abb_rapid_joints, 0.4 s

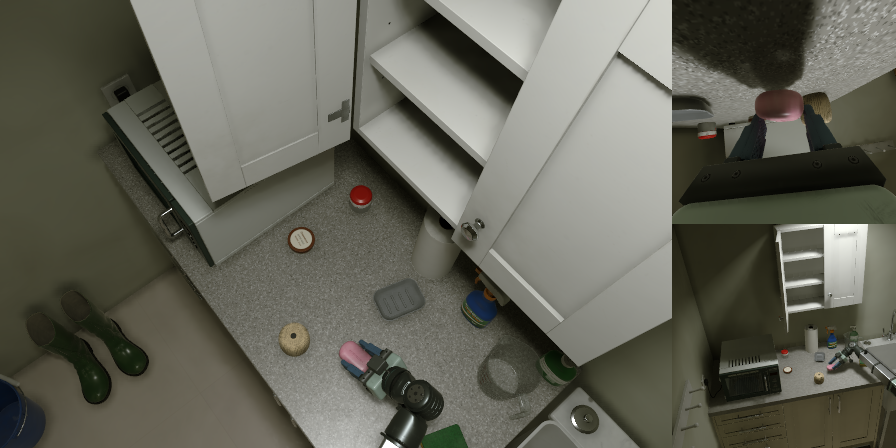R joints 27 97 136 125 54 -87 -79, 827 -201 62, 48 66 -58, -81 59 0, 53. Camera 529 -176 1354, 44 4 -90, 10 -99 1
MoveAbsJ [27.1,97.4,135.9,125.4,53.7,-87.0,-78.6], vmax, fine, tool0;
g_MoveTo 53.0;

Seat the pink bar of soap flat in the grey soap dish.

MoveAbsJ [25.7,98.7,122.7,112.4,48.6,-72.9,-65.4], vmax, fine, tool0;
g_MoveTo 44.0;
